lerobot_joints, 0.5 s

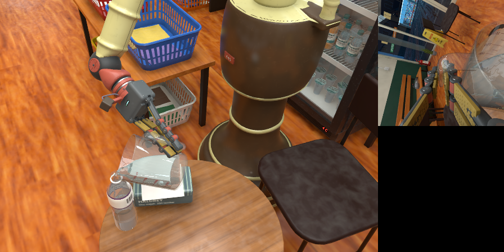R joints -10 57 14 77 76 75 100, 630 374 919, -23 91 -35, 46 -22 -86, 8. Torso joints 264. Camera 859 843 1503, -36 -62 -70, -87 49 1
{"j1.pos": -10.4, "j2.pos": 57.0, "j3.pos": 14.4, "j4.pos": 76.6, "j5.pos": 75.9, "j6.pos": 74.6, "j7.pos": 99.9, "grip.pos": 6, "t1.pos": 264.4}

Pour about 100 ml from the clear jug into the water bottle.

{"j1.pos": -10.2, "j2.pos": 57.0, "j3.pos": 14.3, "j4.pos": 76.5, "j5.pos": 76.0, "j6.pos": 75.0, "j7.pos": 100.1, "grip.pos": 0, "t1.pos": 264.5}
